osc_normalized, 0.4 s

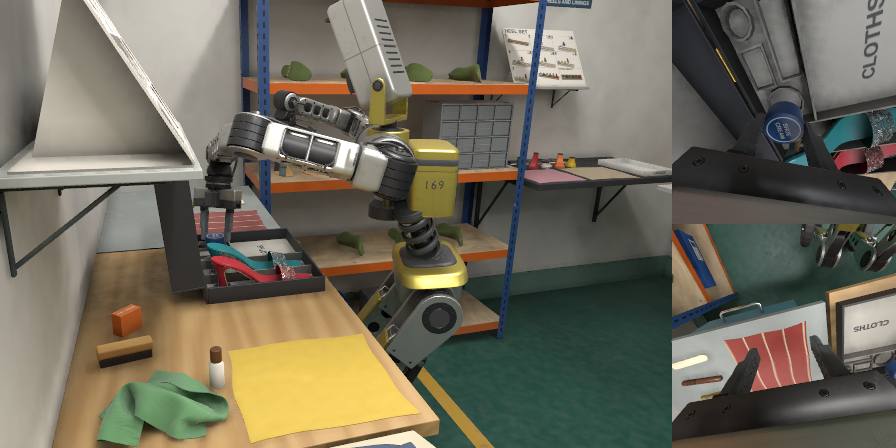R 336 -332 181, 9 3 -99, -30 95 1, 70. L 466 13 78, 5 22 -97, -98 21 0, 51. Base. Camera 172 1336 531, -1 -95 -30, -100 0 2

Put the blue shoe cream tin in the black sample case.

[0.000, 0.000, 0.000, 0.000, 0.000, 0.000, -0.27, 0.006, 0.000, -0.071, 0.000, 0.000, 0.000, 0.25, 0.000, 0.000, 0.000]
